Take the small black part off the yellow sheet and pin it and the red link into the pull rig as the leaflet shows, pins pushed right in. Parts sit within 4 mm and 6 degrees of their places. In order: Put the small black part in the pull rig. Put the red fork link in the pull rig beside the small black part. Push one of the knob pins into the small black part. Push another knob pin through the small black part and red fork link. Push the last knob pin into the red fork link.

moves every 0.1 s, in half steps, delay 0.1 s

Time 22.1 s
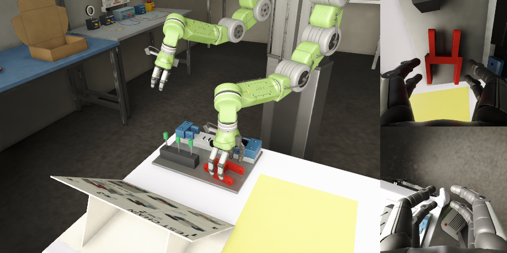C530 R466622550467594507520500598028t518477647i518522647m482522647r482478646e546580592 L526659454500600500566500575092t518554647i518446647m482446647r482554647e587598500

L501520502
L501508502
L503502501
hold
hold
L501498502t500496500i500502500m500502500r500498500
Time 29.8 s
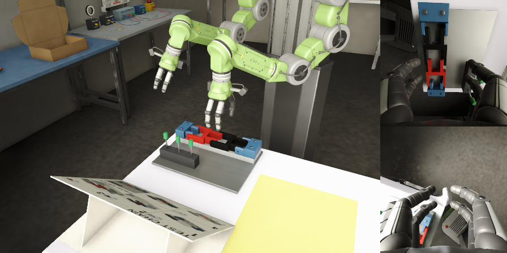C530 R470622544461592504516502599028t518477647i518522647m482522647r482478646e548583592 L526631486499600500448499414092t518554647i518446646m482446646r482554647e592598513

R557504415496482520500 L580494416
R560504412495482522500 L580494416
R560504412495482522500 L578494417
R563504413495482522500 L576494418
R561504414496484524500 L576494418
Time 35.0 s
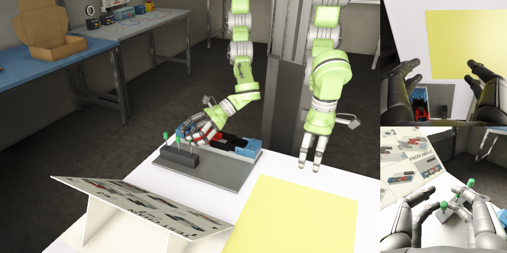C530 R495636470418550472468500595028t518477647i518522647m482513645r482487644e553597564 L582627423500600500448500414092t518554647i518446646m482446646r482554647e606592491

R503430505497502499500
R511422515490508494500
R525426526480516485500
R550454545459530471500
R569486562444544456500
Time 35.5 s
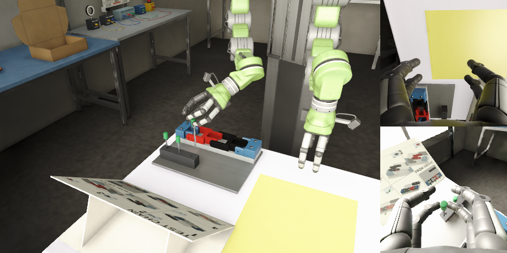C530 R499619473420553473476513596028t518477647i518522647m482513645r482487644e554594566 L582627423500600500448500414092t518554647i518446646m482446646r482554647e606592491

R581506572436550449500
R582510576434552449500
R582518576436554449500
R582522574440554449500
R583528572447554450500
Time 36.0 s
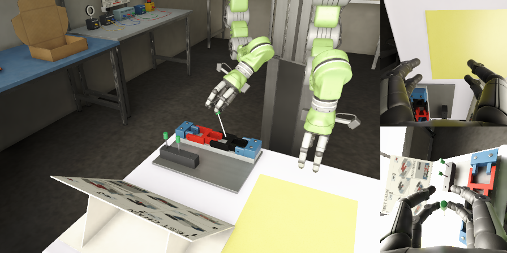C530 R522622493437571468538564567028t518477647i518522647m482513645r482487644e557599587 L582627423500600500448500414092t518554647i518446646m482446646r482554647e606592491

R584532569451554452500
R582536565456552454500
R582542565461552454500
R581546563465550455500
R582550561468550455500
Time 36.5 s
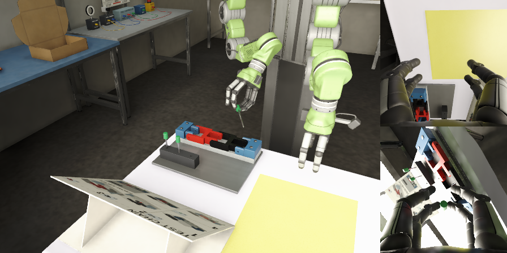C530 R542630508450579464579558518028t518477647i518522647m482513645r482487644e556603600 L582627423500600500448500414092t518554647i518446646m482446646r482554647e606592491

R582552561470550455500
R579554560470548455500
R573558556473546457500
R568564550474544459500
R549572534480538463500
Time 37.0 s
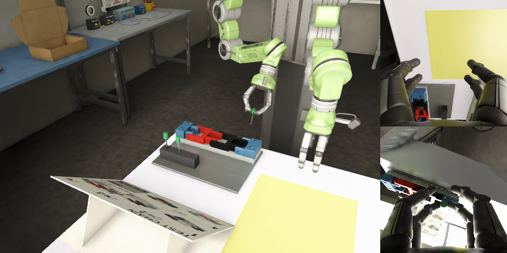C530 R562644522465585459592523470029t518477647i518522647m482513645r482487644e550607613 L582627423500600500448500414092t518554647i518446646m482446646r482554647e606592491

R527574520486532471500
R512566506490522478500
R503554496493516486500
R496532491498508490500
R490512489
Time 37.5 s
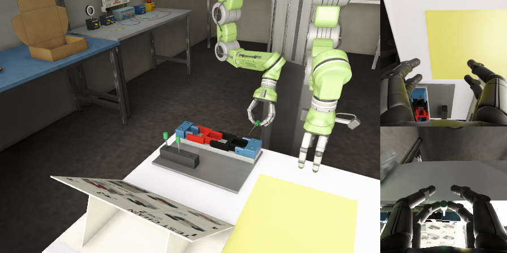C530 R567660524473586458585501448029t518477647i518522647m482513645r482487644e546610617 L582627423500600500448500414092t518554647i518446646m482446646r482554647e606592491

hold
R497500499
R501500502498500501500
hold
hold
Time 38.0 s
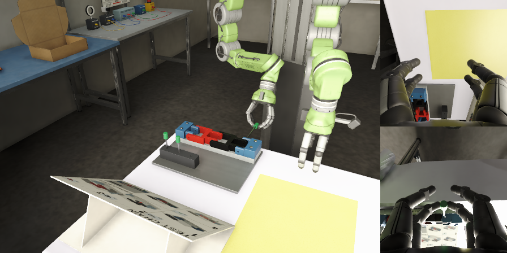C530 R566661522474586457585500448029t518477647i518522647m482513645r482487644e547610617 L582627423500600500448500414092t518554647i518446646m482446646r482554647e606592491

hold
hold
hold
R503500501
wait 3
R495500494498498501500
R489502485496498502500
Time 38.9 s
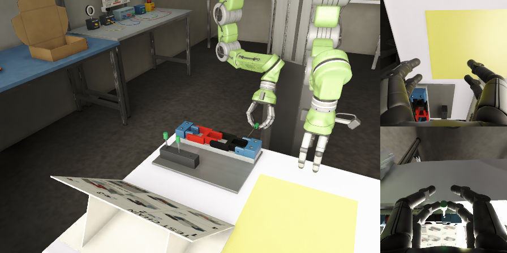C530 R567661522474586457585500448029t518477647i518522647m482513645r482487644e547610617 L582627423500600500448500414092t518554647i518446646m482446646r482554647e606592491

R487502482496498502500
R490500485
R494498487
R495498489
R493500490
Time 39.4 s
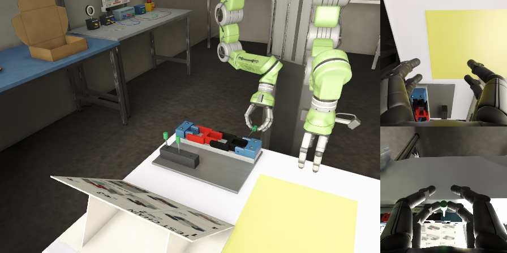C530 R564662518474585455586500449029t518477647i518522647m482513645r482487644e549611616 L582627423500600500448500414092t518554647i518446646m482446646r482554647e606592491

R495500494
R496498497
hold
hold
hold
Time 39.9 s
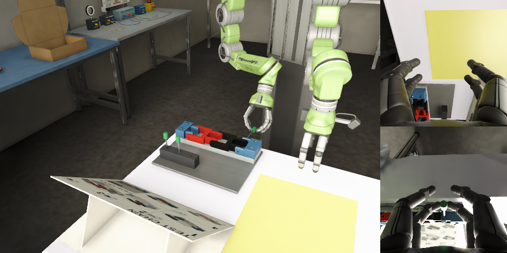C530 R563661516474585455586500449029t518477647i518522647m482513645r482487644e550611615 L582627423500600500448500414092t518554647i518446646m482446646r482554647e606592491

R492500488
R486500476
R481498469
R479498470
R481498469
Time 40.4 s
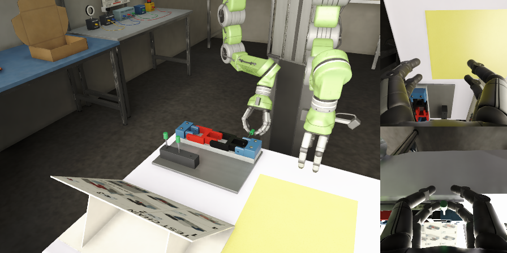C530 R560662510474586455586500449029t518477647i518522647m482513645r482487644e552612612 L582627423500600500448500414092t518554647i518446646m482446646r482554647e606592491

R483498473
R484498476
R486498480
R486498480
R487498482
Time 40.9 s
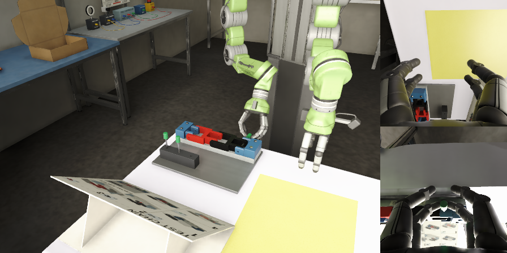C530 R555662503474586455586500449029t518477647i518522647m482513645r482487644e555613606 L582627423500600500448500414092t518554647i518446646m482446646r482554647e606592491

R490498483
R490498485
R492498488
R493498490
hold
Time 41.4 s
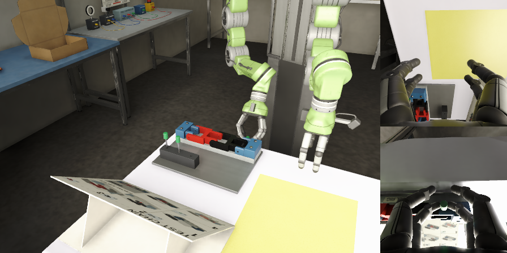C530 R553661499474585455586500449029t518477647i518522647m482513645r482487644e555613603 L582627423500600500448500414092t518554647i518446646m482446646r482554647e606592491

hold
R498498501
hold
Rm500488495r500512495
Rm500496499r500504499
Rm500501500r500499500
Rt500498500i500502500m500501500
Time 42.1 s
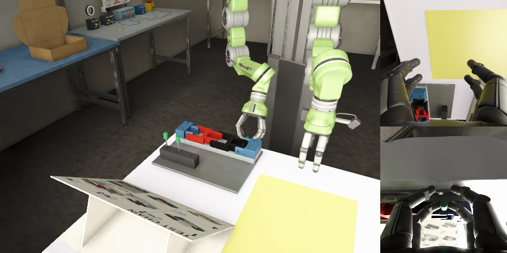C530 R552661498474585455586500449029t518477647i518522647m482514645r482487644e556613602 L582627423500600500448500414092t518554647i518446646m482446646r482554647e606592491

Rt500497500i500503500m500501500r500498500
Rt500498500i500502500m500501500
Rt500501500
Rt500501500
R502496504m500501500r500499500
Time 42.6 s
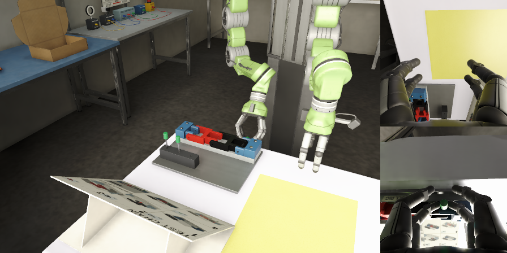C530 R552661498474585455586500449032t518476647i518524647m482516645r482484644e556613602 L582627423500600500448500414092t518554647i518446646m482446646r482554647e606592491

R505480511m500506501r500494501
R509458518502496504500m500507501r500493502
R508434521509482518500
R501416517516464534500r500496501
R489408510526448550500m500502501
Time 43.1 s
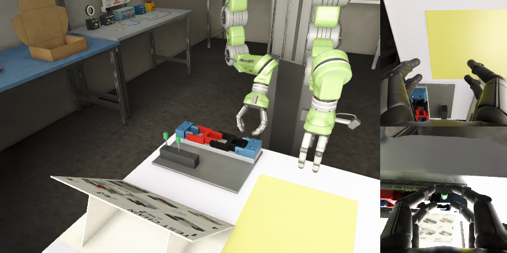C530 R553649502469584456591513461032t518476647i518524647m482523646r482478646e555611603 L582627423500600500448500414092t518554647i518446646m482446646r482554647e606592491

R473410504535436559500
R452422492543432564500
R432440483549434565500
R419454474551434566500
R414462472555434565500
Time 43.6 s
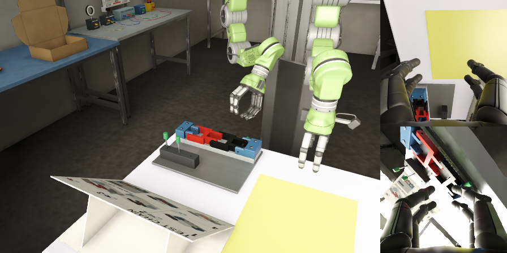C530 R541632500451578462578559521032t518476647i518524647m482524647r482476646e557607596 L582627423500600500448500414092t518554647i518446646m482446646r482554647e606592491

R410470469559436563500
R410476469560438560500
R410482465564442560500
R412490464568444559500
R414498463569448556500
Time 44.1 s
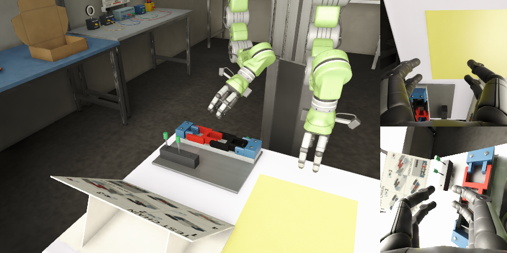C530 R516625490429564470508550586032t518476647i518524647m482524647r482476646e557602584 L582627423500600500448500414092t518554647i518446646m482446646r482554647e606592491

R417504464564454551500
R423514468554462543500
R432526473542470533500e488488475 Le499502498
R446532479528480522500
R457534485515490513500
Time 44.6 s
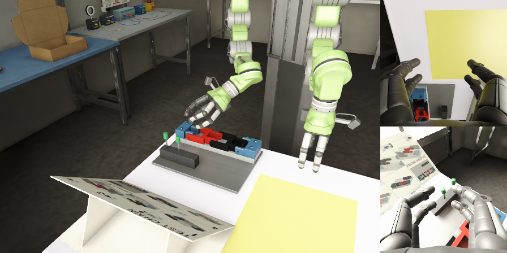C530 R497630482419551473471504596032t518476647i518524647m482524647r482476646e554600576 L582627423500600500448500414092t518554647i518446646m482446646r482554647e606592491

R470530492507494506500
R482518495
R491508500501498502500
hold
hold
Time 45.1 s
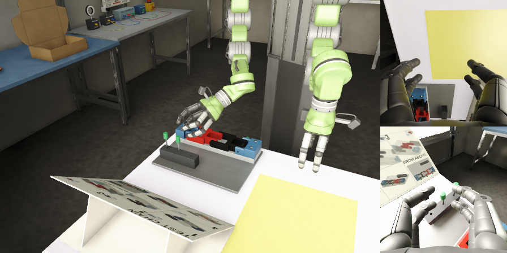C530 R492634480418550472468500595032t518476647i518524647m482524647r482476646e553600574 L582627423500600500448500414092t518554647i518446646m482446646r482554647e606592491

hold
R488508497
R473516490
R468520489
R468518489
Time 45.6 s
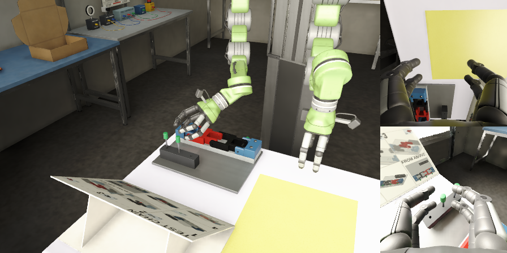C530 R489637479418550473468500595032t518476647i518524647m482524647r482476646e552600573 L582627423500600500448500414092t518554647i518446646m482446646r482554647e606592491

R477514493
R485508496
hold
hold
hold
R499498503
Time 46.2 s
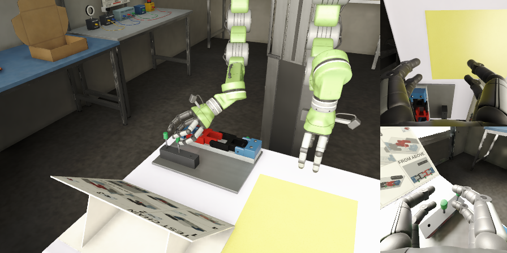C530 R484640477418550472468500595032t518476647i518524647m482524647r482476646e550600570 L582627423500600500448500414092t518554647i518446646m482446646r482554647e606592491

hold
R499498503
R499498503
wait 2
Rm500491500r500509501
Rm500482494r500517494
Rr500517494
Rm500483493r500517493
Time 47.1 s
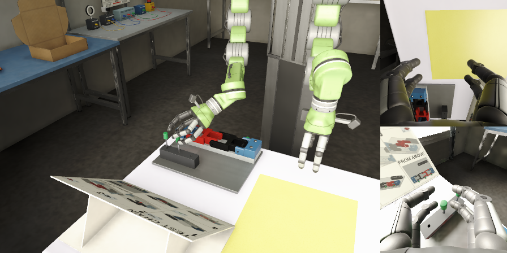C530 R484640477418550472468500595032t518476647i518524647m482517646r482483646e550600570 L582627423500600500448500414092t518554647i518446646m482446646r482554647e606592491

Rm500483492r500516492
hold
Rr500516492
hold
hold
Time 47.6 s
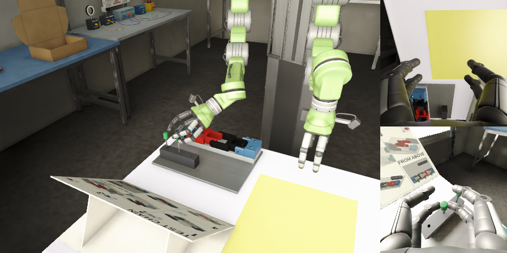C530 R484640477418550472468500595032t518476647i518524647m482513644r482487643e550600570 L582627423500600500448500414092t518554647i518446646m482446646r482554647e606592491

R499474503
R499450503
R501432502
R503428507497502499500
R516424519487510491500
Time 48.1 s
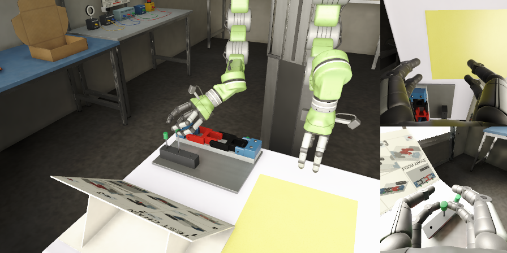C530 R484627477418550472468501595032t518476647i518524647m482513644r482487643e550598570 L582627423500600500448500414092t518554647i518446646m482446646r482554647e606592491

R531432538473522480500
R551458562452538465500
R566490579437550457500
R573508589431556453500
R576516590430556451500
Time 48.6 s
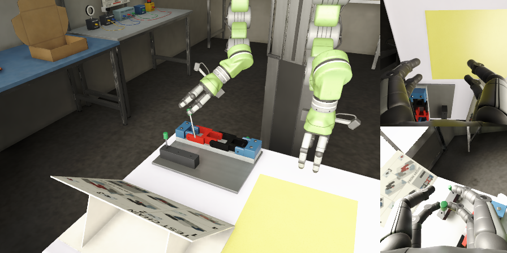C530 R496619490425560474500541591032t518476647i518524647m482513644r482487643e553598579 L582627423500600500448500414092t518554647i518446646m482446646r482554647e606592491

R575520588435558451500
R577528588440558453500
R577534583445556455500
R577542583449556458500
R575546579453556458500
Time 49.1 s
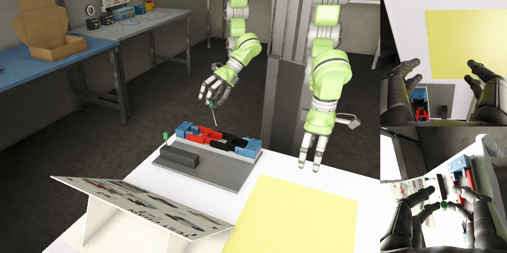C530 R518627514440574469563568538032t518476647i518524647m482513644r482487643e556603607 L582627423500600500448500414092t518554647i518446646m482446646r482554647e606592491

R576550577459554460500
R575554575463552460500
R574558573463552460500
R573562570465552459500
R566566564467550463500
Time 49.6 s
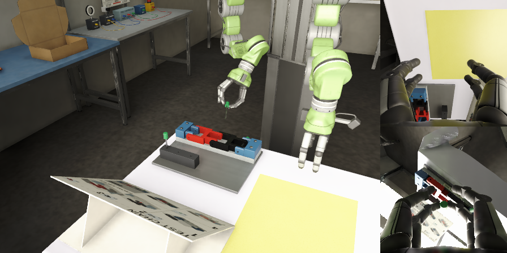C530 R536639530451581467587547486032t518476647i518524647m482513644r482487643e552604623 L582627423500600500448500414092t518554647i518446646m482446646r482554647e606592491

R549576548473542466500
R531580527478534473500
R516572510486526480500
R504560500491518486500
R496536491496510491500
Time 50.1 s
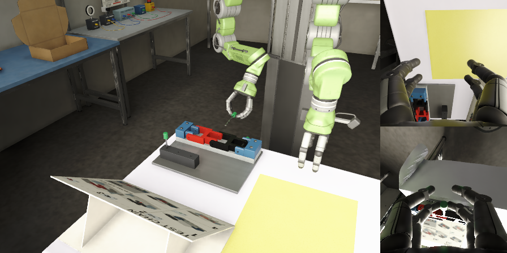C530 R545657538459585465585521451032t518476647i518524647m482513644r482487643e544604632 L582627423500600500448500414092t518554647i518446646m482446646r482554647e606592491

R492514488
R496500491
R499500498
hold
hold
hold
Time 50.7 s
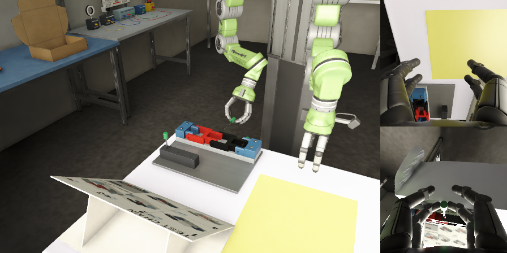C530 R544661536461585465584518449032t518476647i518524647m482513644r482487643e547605631 L582627423500600500448500414092t518554647i518446646m482446646r482554647e606592491

hold
hold
R503500501
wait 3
R497500495498498501500
R491502486496496502500
R490502483496496502500
